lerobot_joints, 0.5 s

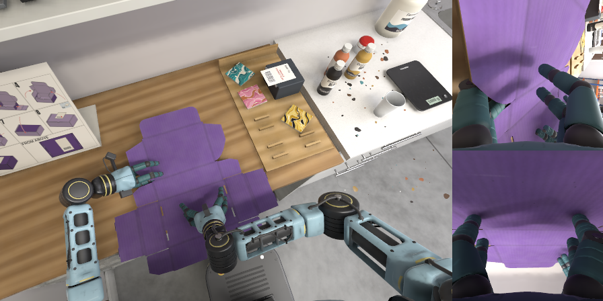R joints 41 5 -87 103 -1 -94 -8, 403 94 927, 67 8 -74, -12 99 0, 112, tips 19 -67 130, 19 65 131, -19 66 131, -19 -66 131. L joints 22 33 -9 78 84 -79 90, 544 225 947, 25 -76 -60, -10 -64 76, 27, tips 19 21 131, 19 -22 131, -19 -24 131, -19 21 131. Torso joints 786. Base. Camera 272 66 1638, 37 -12 -92, -28 -96 1
{"right_j1.pos": 40.8, "right_j2.pos": 4.6, "right_j3.pos": -86.7, "right_j4.pos": 102.9, "right_j5.pos": -0.7, "right_j6.pos": -93.5, "right_j7.pos": -8.4, "right_grip.pos": 100, "right_thumb_x.pos": 19.3, "right_thumb_y.pos": -67.3, "right_thumb_z.pos": 130.5, "right_index_x.pos": 18.6, "right_index_y.pos": 65.4, "right_index_z.pos": 131.2, "right_middle_x.pos": -18.6, "right_middle_y.pos": 66.0, "right_middle_z.pos": 131.1, "right_ring_x.pos": -18.6, "right_ring_y.pos": -66.0, "right_ring_z.pos": 131.1, "left_j1.pos": 21.7, "left_j2.pos": 32.7, "left_j3.pos": -9.0, "left_j4.pos": 78.0, "left_j5.pos": 84.0, "left_j6.pos": -78.9, "left_j7.pos": 90.0, "left_grip.pos": 24, "left_thumb_x.pos": 18.6, "left_thumb_y.pos": 21.4, "left_thumb_z.pos": 131.1, "left_index_x.pos": 18.6, "left_index_y.pos": -22.0, "left_index_z.pos": 131.0, "left_middle_x.pos": -18.6, "left_middle_y.pos": -24.1, "left_middle_z.pos": 131.5, "left_ring_x.pos": -18.6, "left_ring_y.pos": 20.6, "left_ring_z.pos": 131.1, "t1.pos": 786.1, "forward.pos": 0.0, "left.pos": 0.0, "turn_left.pos": 0.0}

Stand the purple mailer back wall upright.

{"right_j1.pos": 40.5, "right_j2.pos": 4.4, "right_j3.pos": -87.2, "right_j4.pos": 101.6, "right_j5.pos": -1.1, "right_j6.pos": -92.8, "right_j7.pos": -7.8, "right_grip.pos": 100, "right_thumb_x.pos": 23.0, "right_thumb_y.pos": -62.7, "right_thumb_z.pos": 132.3, "right_index_x.pos": 18.6, "right_index_y.pos": 66.7, "right_index_z.pos": 131.1, "right_middle_x.pos": -18.6, "right_middle_y.pos": 65.7, "right_middle_z.pos": 131.2, "right_ring_x.pos": -18.6, "right_ring_y.pos": -65.7, "right_ring_z.pos": 131.2, "left_j1.pos": 7.4, "left_j2.pos": 27.7, "left_j3.pos": 6.1, "left_j4.pos": 83.4, "left_j5.pos": 102.4, "left_j6.pos": -80.1, "left_j7.pos": 48.2, "left_grip.pos": 0, "left_thumb_x.pos": 18.6, "left_thumb_y.pos": 14.5, "left_thumb_z.pos": 128.9, "left_index_x.pos": 18.6, "left_index_y.pos": -11.5, "left_index_z.pos": 128.0, "left_middle_x.pos": -18.6, "left_middle_y.pos": -11.3, "left_middle_z.pos": 127.5, "left_ring_x.pos": -18.6, "left_ring_y.pos": 10.8, "left_ring_z.pos": 127.6, "t1.pos": 785.4, "forward.pos": 0.0, "left.pos": 0.0, "turn_left.pos": 0.0}
